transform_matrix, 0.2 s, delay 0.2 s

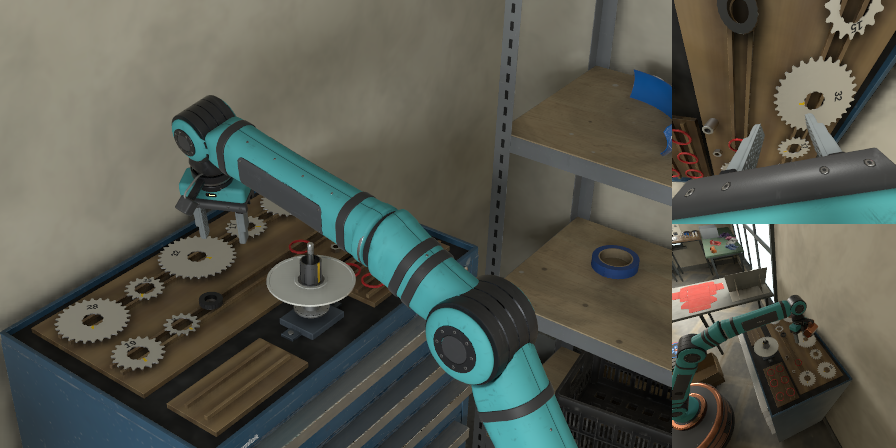R 828 -447 76, 1 -21 -98, 100 3 0, 58. Camera 216 1048 1073, 23 -82 -52, -96 -26 -1
matrix: -0.034 0.999 0.005 0.828 0.977 0.034 -0.212 -0.447 -0.212 -0.002 -0.977 0.076; gripper: 0.058

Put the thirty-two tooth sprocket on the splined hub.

matrix: -0.024 1.000 0.003 0.841 0.967 0.024 -0.253 -0.453 -0.253 -0.003 -0.968 0.051
